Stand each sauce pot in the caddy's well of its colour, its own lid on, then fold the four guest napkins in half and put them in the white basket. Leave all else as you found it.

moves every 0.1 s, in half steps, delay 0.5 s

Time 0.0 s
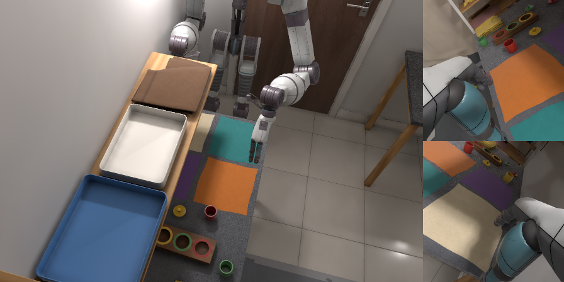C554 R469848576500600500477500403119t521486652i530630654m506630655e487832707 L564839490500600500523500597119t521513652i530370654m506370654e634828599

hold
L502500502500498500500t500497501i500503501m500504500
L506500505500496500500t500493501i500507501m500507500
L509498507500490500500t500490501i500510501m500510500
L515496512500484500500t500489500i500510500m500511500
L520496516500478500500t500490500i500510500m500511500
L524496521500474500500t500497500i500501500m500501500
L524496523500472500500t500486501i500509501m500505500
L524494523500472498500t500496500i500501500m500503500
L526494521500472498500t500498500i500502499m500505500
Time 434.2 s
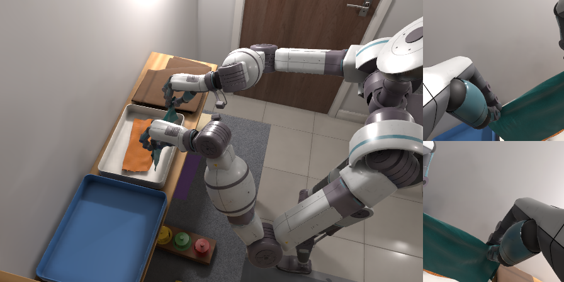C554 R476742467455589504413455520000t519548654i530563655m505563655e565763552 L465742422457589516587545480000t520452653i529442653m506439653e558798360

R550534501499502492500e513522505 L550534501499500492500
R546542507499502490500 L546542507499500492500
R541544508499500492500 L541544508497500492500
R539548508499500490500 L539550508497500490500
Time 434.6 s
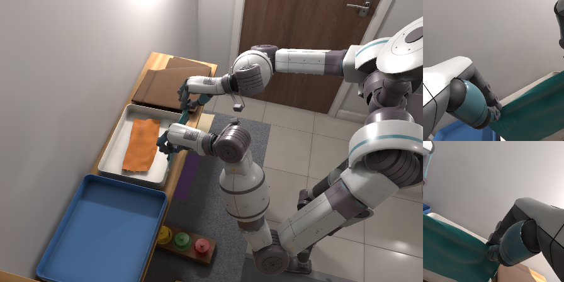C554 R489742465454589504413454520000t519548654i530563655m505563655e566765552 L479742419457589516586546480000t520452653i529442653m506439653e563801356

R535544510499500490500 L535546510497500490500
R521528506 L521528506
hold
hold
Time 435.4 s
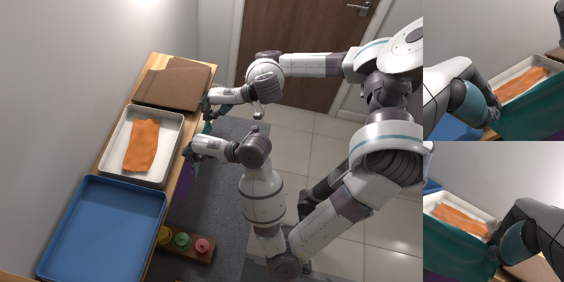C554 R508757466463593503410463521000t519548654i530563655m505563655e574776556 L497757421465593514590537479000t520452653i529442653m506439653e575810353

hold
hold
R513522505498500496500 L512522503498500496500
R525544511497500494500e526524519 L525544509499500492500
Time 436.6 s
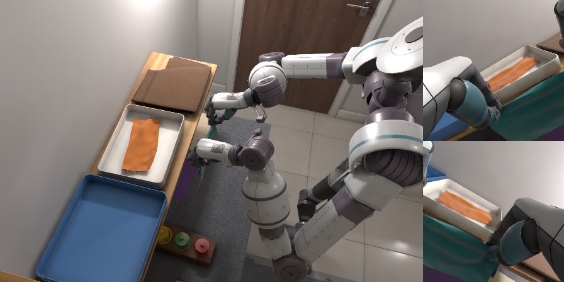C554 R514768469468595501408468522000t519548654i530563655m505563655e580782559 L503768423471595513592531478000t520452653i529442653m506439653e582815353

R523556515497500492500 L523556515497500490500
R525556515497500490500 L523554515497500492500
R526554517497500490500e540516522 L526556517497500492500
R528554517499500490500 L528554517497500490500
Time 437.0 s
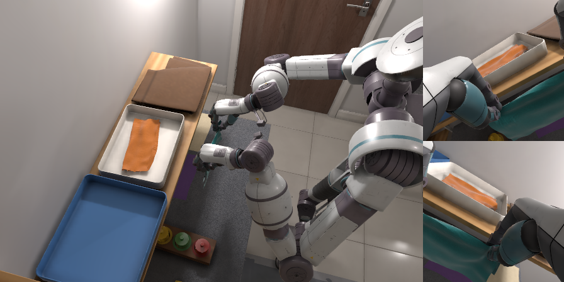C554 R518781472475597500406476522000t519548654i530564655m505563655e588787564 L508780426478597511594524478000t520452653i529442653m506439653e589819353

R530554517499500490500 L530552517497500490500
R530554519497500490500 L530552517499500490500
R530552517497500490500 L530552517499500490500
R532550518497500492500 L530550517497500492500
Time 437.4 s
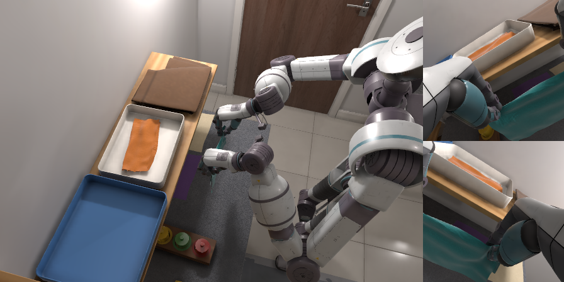C554 R524793475482598498404483522000t519548654i530564655m505563655e596793567 L513792429484598510596518478000t520452653i529442653m506439653e597823353

R533550516497500492500e542508525 L533552516497500492500
R535550516499500492500 L535552514497500492500
R535550514499500492500 L535550514499500492500
R535550512499500492500 L535548512499500492500
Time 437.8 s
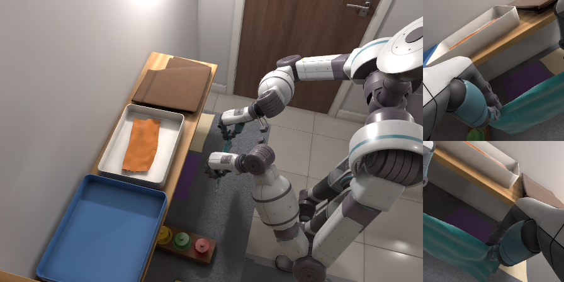C554 R530804478489599497403490523000t519548654i530564655m505563655e606797572 L519804433492599508597510477000t520452653i529442653m506439653e604827354

R537548510499500494500 L537550510499500494500
R539548508499500494500 L540550506499500494500
R544548505499500494500 L542546505499500494500
R544544505498500496500e540502516 L544544505
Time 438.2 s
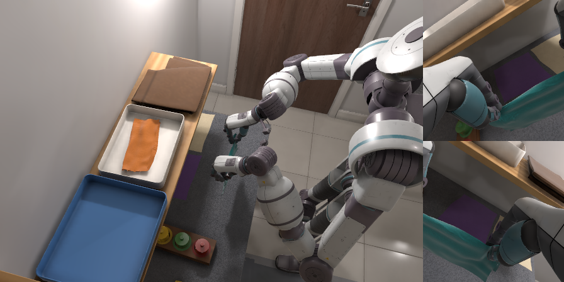C554 R537815482495600495403497523000t519548654i530564655m505563655e615799577 L527815436498600507597503477000t520452653i529442653m506439653e611829355

R540540504498500496500 L540540502498500498500
R534532502 L534534500498500498500
R524524501 L524524501
R514514500500500498500 L514514500500500498500
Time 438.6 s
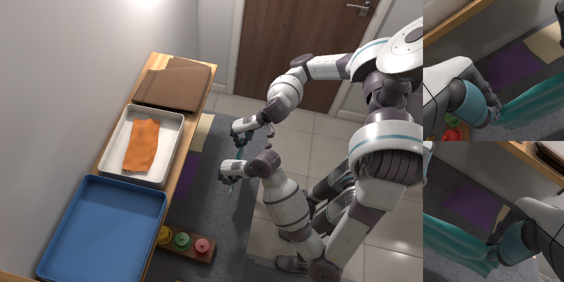C554 R546826484500600494403502523000t519549654i530564655m505563655e624802580 L535826438503600506597498477000t520452653i529442653m506439653e621831354

R506508501 L506506499
hold
R500500500
hold
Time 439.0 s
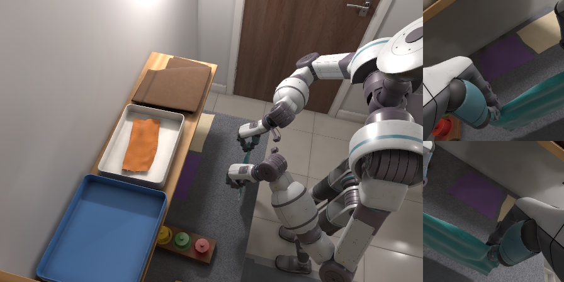C554 R554834485503600493403505523000t519549654i530564655m505563655e632803582 L544834439505600505597496477000t520452653i529442653m506439653e631832352

hold
hold
R500498500
hold
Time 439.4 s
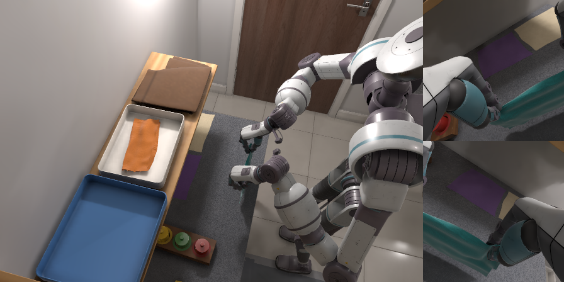C554 R556837485504600493403505523000t519549654i530564655m505563655e634803583 L546836439506600505597495477000t520452653i529442653m506439653e633832351

R500498500
hold
hold
hold
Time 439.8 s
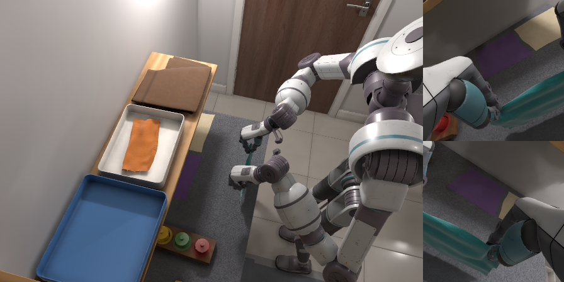C554 R556836485504600493403505523000t519549654i530564655m505563655e634803583 L546836439506600505597495477000t520452653i529442653m506439653e633832351

hold
R498504502 L498506502
R496510502 L496510502
R490518503 L490518503
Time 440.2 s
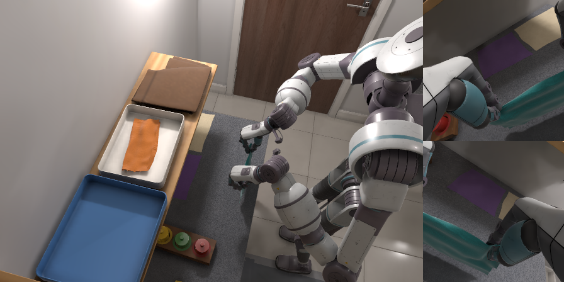C554 R556836485504600493403505523000t519549654i530564655m505563655e634803583 L546836439506600505597495477000t520452653i529442653m506439653e633832351

R483522504 L481522504
R475524507 L473524505
R467522508 L467522507
R461520510 L463520508
R461518510e488494501 L461520510
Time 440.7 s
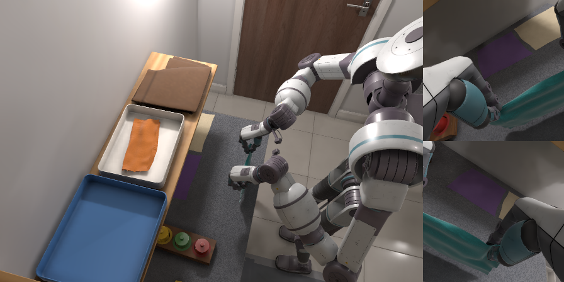C554 R556838485504600493403505523000t519549654i530564655m505563655e634803583 L545837439506600505597495477000t520452653i529442653m506439653e633832352

R463518510e488494501 L461518510
R463520510e490496499 L463520508
R465524508e490500497 L465522508
R463522508 L463520508
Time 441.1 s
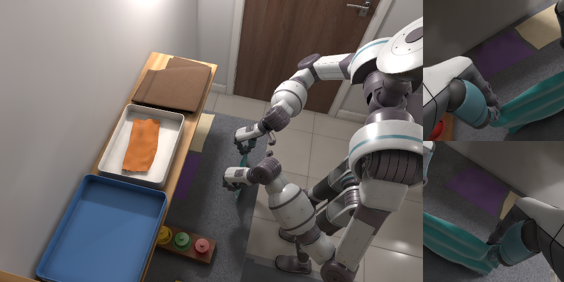C554 R550842486504600493403506523000t519549654i530564655m505563655e634804582 L539843440507600505597495478000t520452653i529442653m506439653e631832353

R465522508500500502500 L465524508
R463520508 L465522508
R465522508500500502500 L465522508500500504500
R467524508500500504500 L465524508
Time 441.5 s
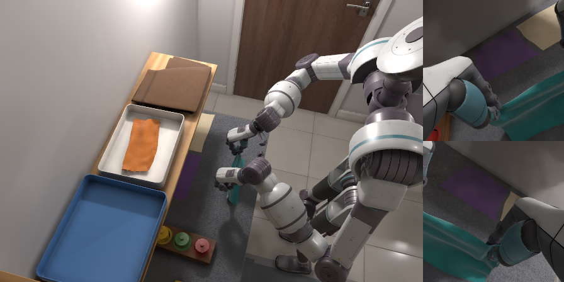C554 R542847488504600493403506523000t519549654i530564655m505563655e631803581 L531847442507600505597495478000t520452653i529442653m506439653e627833356

R467526508 L467526508
R467526508 L467526508502500502500
R467526508 L467526508
R469528509e488500495 L469528509
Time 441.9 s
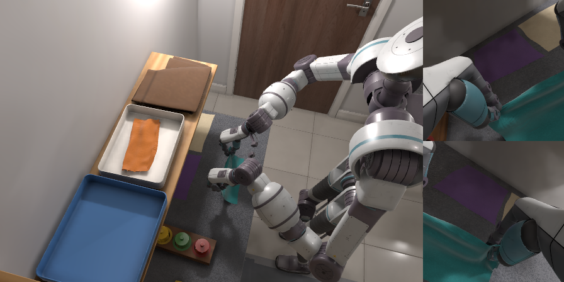C554 R534852490504600493403505523000t519549654i530564655m505563655e629803580 L523852444506600505597495478000t520452653i529442653m506439653e622833359

R469530509 L469528507
R471530507 L471530507
R475528505500500502500 L477530506500502502500
R481526506502500504500 L481526504
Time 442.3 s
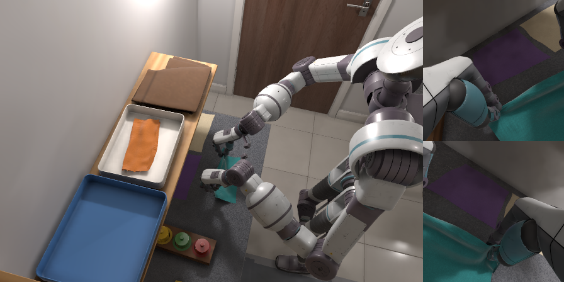C554 R526857492503600493403504523000t519549654i530564655m505563655e627804578 L516857446505600505597496478000t520452653i529442653m506439653e619833362

R488518503 L488518503502500504500
R494512501 L492512501
R498504500500500502500
R500502500
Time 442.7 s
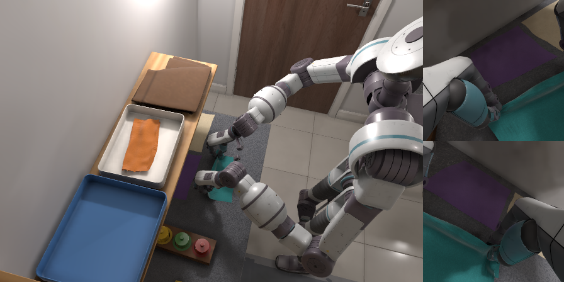C554 R520864493503600493403504523000t519549654i530564655m505563655e624805576 L509864448505600505597496478000t520452653i529442653m506439653e616834364

hold
hold
Rt506533486 Li499517492
Rt505522491i499487494m502496496 Lt504482493i500506497m501500498
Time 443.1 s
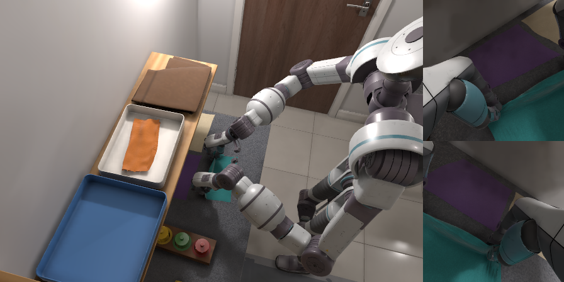C554 R518867494501600494403502523000t519549654i530564655m505563655e624806574 L507867448503600506597498477000t520452653i529442653m506439653e616834365

Rt503499497i500507499m501511498 Lt502502498i500489501m500486500
Rt503483499i500519500m501519499 Lt502517501i500477502m500476502
Rt503479500i500522499m500516499 Lt502521502i501475501m500479502
Ri500518500m500514501 Lt501516502i500483500
Rt500493501i500507500 Lt500506500i500492499
hold
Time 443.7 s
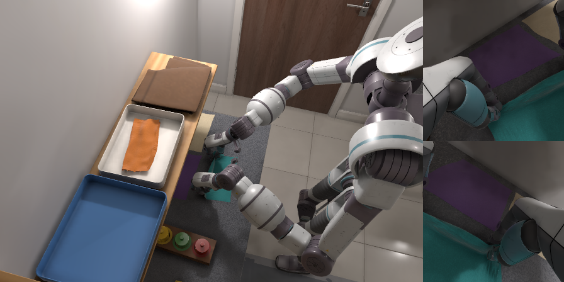C554 R517867494500600494403502523000t519549654i530564655m505565655e624806574 L507867448503600506597498477000t520451652i530440654m506437653e616834365

Rm500501500
Rt500501500
hold
hold
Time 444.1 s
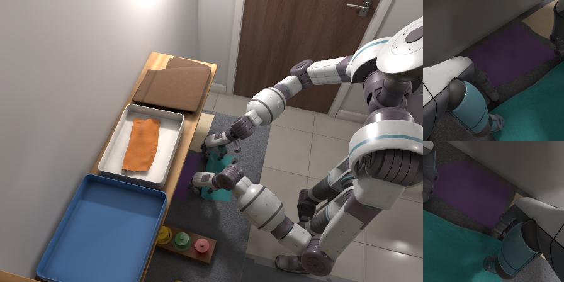C554 R518867494500600494403502523036t522530653i530587654m506585654e624806574 L507867448503600506597498477035t522470653i530416655m506414655e616834365

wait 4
R500494502 L500494502
R502488502 L502488502e494498495
R506476503502500502500 L504476500500500502500e495496491
R512468503 L510468499500500504500
R522462502502500502500 L523462496
R534466500502500502500e512488519 L535466494498500502500
R545474497 L543474493
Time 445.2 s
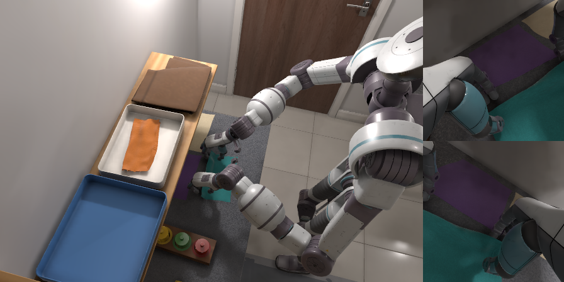C554 R518867494500600494403502523037t522530653i530587655m506587654e624806575 L507867448503600506597498477036t522470653i530414654m506414655e616834365

R549482495502500500500 L547484491498500502500
R547492493502500498500 L545492491
R539494494 L539496492
R527496495 L527496495
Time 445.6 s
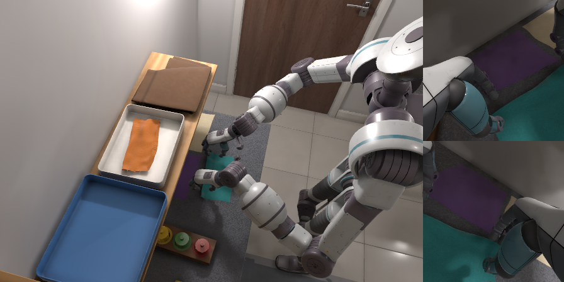C554 R520861495499600495403500523037t522530653i530587655m506587654e625805577 L509861448501600506597501477036t522470653i530414654m506414655e616833363

R517500496 L516500498
R508502499 L508500499
hold
hold
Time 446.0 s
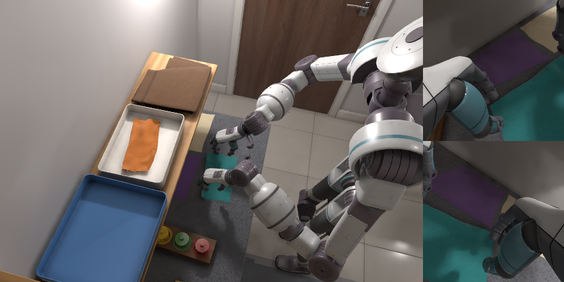C554 R530856494498600496403499523037t522530653i530587655m506587654e630804580 L519857446499600504597502477036t522470653i530414654m506414655e623834360

hold
R500502498 L502502500
R502504498502498500500 L506506501498498500500
R508510499502496500500 L514510500498496500500
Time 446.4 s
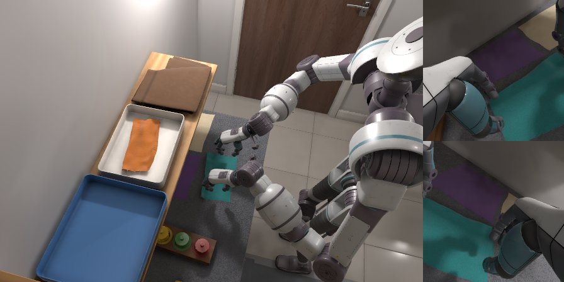C554 R534856493498600497403499523037t522530653i530587655m506587654e632804581 L523856445499600504597501477036t522470653i530414654m506414655e626834358

R510514499500496500500 L520514500500496500500
R514520500500494500500 L524520501500494500500
R514524500500494500500e509496507 L522522498500494500500
R510528499e508498505 L518528500
R506530499 L512532499500498500500
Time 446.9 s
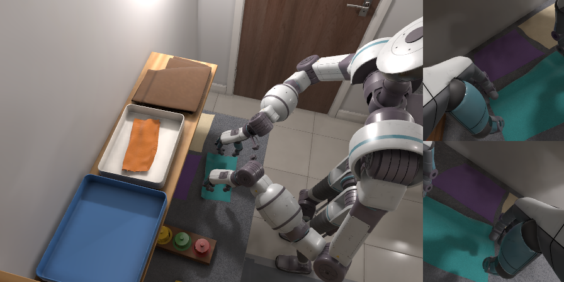C554 R534857493498600497402499522037t522530653i530587655m506587654e632804581 L524857445500600503598501478036t522470653i530414654m506414655e626834359

R506534499 L508534499
R504534500500498500500 L506534501
R502528500 L504530500
R502524500 L502526500
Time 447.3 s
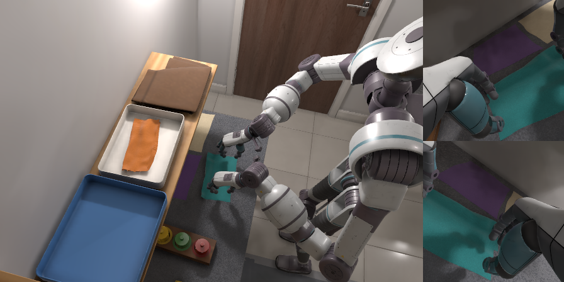C554 R537861493499600497402499518037t522530653i530587655m506587654e635804582 L529861445500600504598501482036t522470653i530414654m506414655e632835359

R502518500 L500520500
R500512500 L500514500
hold
hold
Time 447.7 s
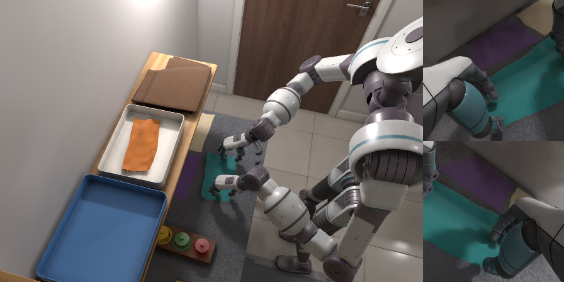C554 R538868492499600497402499517037t522530653i530587655m506587654e637806581 L530868445500600504598501482036t522470653i530414654m506414655e636835359

hold
Lm500499501
Rm500499500
hold
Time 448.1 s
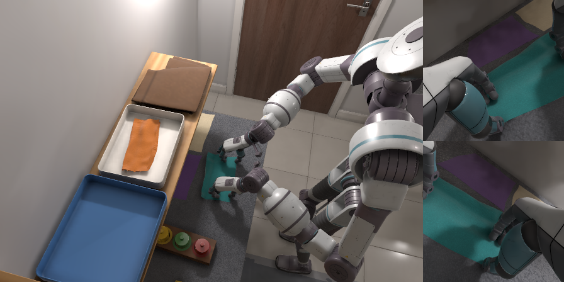C554 R538871492499600497402499517037t521530653i530587655m506587654e638807580 L530871445500600504598501482036t522470653i530414654m506415654e637835359

L500506500t499500501
Lm499498501
hold
Rt500502500i500498500m500498500 Lt500498500m500501500
Rt500505500i500495500m500495500 Lt500495500i500503501m500505500
Ri500495500 Lt500494500
Rt500506500i500495500m500495500 Li500504500m500505500
R498504502t500506500i500495500m500495500 Lt500493499i500506499m500505500
Rt500506500i500495500m500495500 Lt500492499i500506500m500505500
Rt500507499i500494500m500495500 Lm500505500
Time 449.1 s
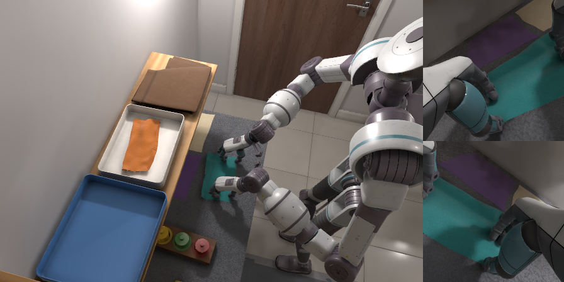C554 R538871492499600497401499517036t521530653i530586655m506586654e638807580 L530871445500600504598501482035t521469654i530414654m505414654e637835359

Rt500508499i500494500m500495500 Lt500494499i500504500m500505500
Rt500508499i500494500m500495500 Lt500494500i500506500m500505500
Ri500493499m500495500 Li500506500m500505500
Rt500502499i500492499m500495500 Lt500495500i500506500m500505500
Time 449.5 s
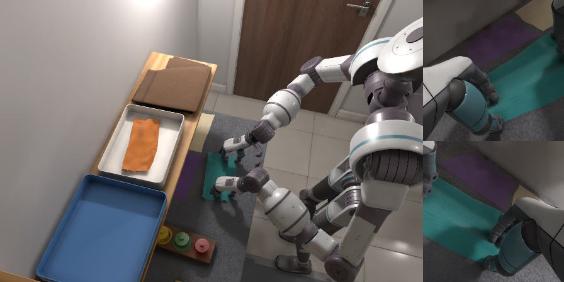C554 R539871492499600497401499517026t521533654i530580655m506580654e638807580 L531871445500600504598500482028t521467654i530419655m506420654e637835359

Ri500497499m500495500 Lt500493499i500506499m500505500
Rm500495500 Lt500492499i500506500m500505500
Rm500495500 Li500505500m500505500
Rm500495500 Lt500493499i500505500m500505500
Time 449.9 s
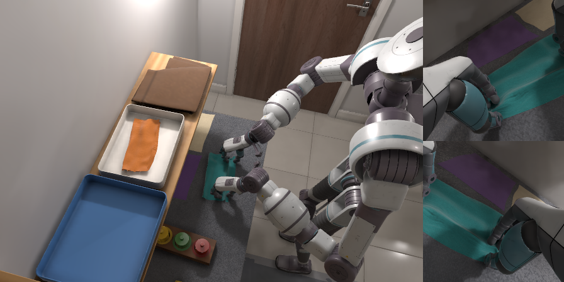C554 R538871492499600497401499517016t521538654i530575655m506573655e637807580 L530871445500600504598501482015t521461653i530425655m506426654e637835359

Rm500494500 Lt500494499i500506499m500505500
Rt501512497i500493498m500497498 Lt500494499m500505500
Rt502524493i499485495m501494496 Lt500493498m500502499
Rt503532489i499480492m501492495 Lt502481493i499513495m501505497
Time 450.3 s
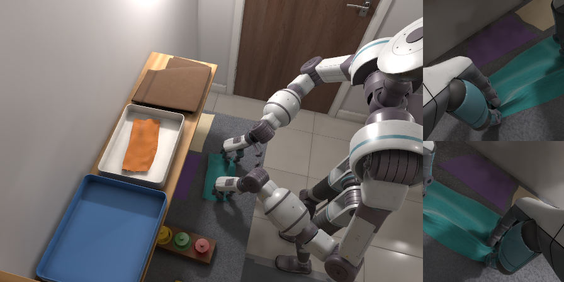C554 R538871492498600497402499517011t521538653i530571655m506567655e638807580 L531871445500600504598500482005t521457654i530432655m506432654e637835359

Lt503470488i498520491m501508495
Lt504466486i498522490m501510495
Rt503524490i499484493m501494497
Ri499483493m501494497
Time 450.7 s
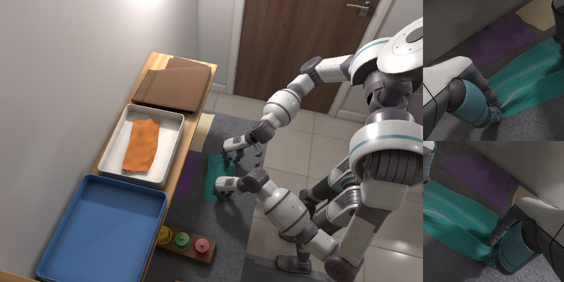C554 R538871492498600497402499517007t522539653i530570654m506562655e638807580 L530871445500600504598501482000t521455654i530436655m505437655e637835359

Lt505468487
Rt503524490m500493497
Ri500482492
Rt503525490
